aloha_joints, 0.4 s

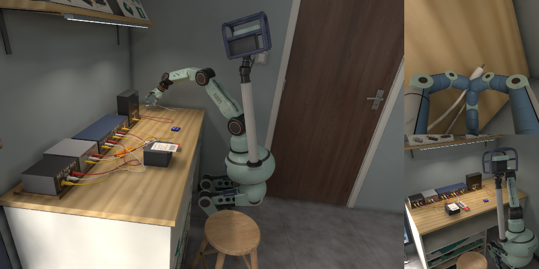R joints 34 28 68 36 49 6, 653 -298 41, 55 4 -83, 48 -83 28, 2, tips 0 -11 132, 5 2 129, -8 6 132. Torso joints 18. Base. Camera 155 1435 569, 4 -92 -39, -99 -7 7
[0.587, 0.493, 1.185, 0.634, 0.850, 0.101, 0.01, 0.000, -0.011, 0.132, 0.005, 0.002, 0.129, -0.008, 0.006, 0.132, 0.018, 0.000, 0.000, 0.000]

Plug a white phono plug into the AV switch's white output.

[0.587, 0.493, 1.185, 0.635, 0.849, 0.099, 0.00, 0.000, -0.003, 0.127, -0.003, -0.002, 0.124, 0.003, -0.002, 0.124, 0.018, 0.000, 0.000, 0.000]
